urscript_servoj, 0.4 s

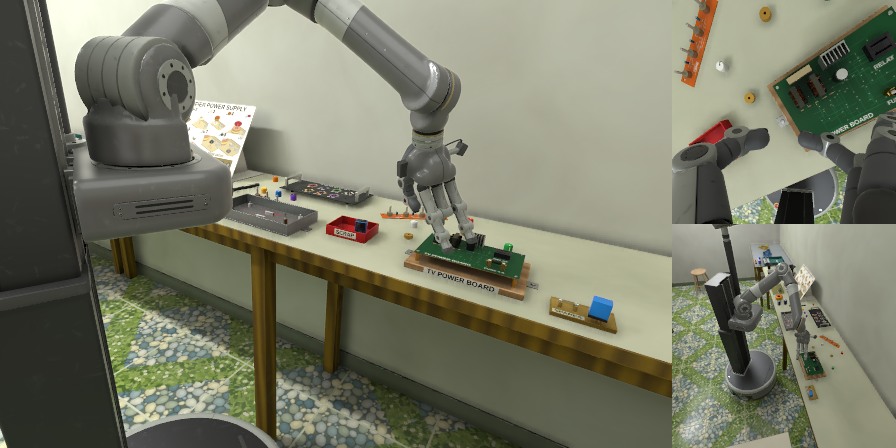R joints -39 54 -68 118 65 70 5, 590 -68 901, 27 16 -95, -12 -97 -19, 34, tips 0 -30 158, 30 121 160, 0 27 160, -30 125 157. Torso joints 765. Camera -12 -619 1171, 52 78 -36, 84 -54 5
servoj([-0.6875, 0.9482, -1.1806, 2.0617, 1.1422, 1.2251, 0.0818])
rq_move(198)
set_thumb([0.000, -0.030, 0.158])
set_index([0.030, 0.121, 0.160])
set_middle([0.000, 0.027, 0.160])
set_ring([-0.030, 0.125, 0.157])
set_torso([0.765])

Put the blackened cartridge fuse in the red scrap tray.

servoj([-0.4990, 1.1432, -1.2679, 1.7522, 0.8917, 1.4635, 0.6955])
set_index([0.030, 0.124, 0.157])
set_middle([0.000, 0.027, 0.159])
